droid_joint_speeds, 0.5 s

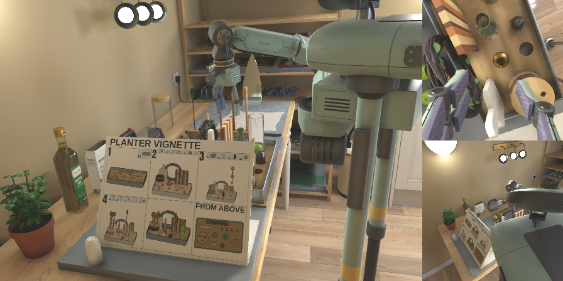R joints 78 113 -60 116 -64 108 -39, 587 -109 286, 5 -14 -99, -99 8 -6, 56. Torso joints 618. Base. Camera -44 840 625, 56 -74 -37, -81 -58 -7

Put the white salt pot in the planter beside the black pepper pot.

[-0.48, -0.12, -0.07, -0.13, -0.09, -0.33, 0.14, 0.53, -0.001, 0.000, 0.000, 0.000]
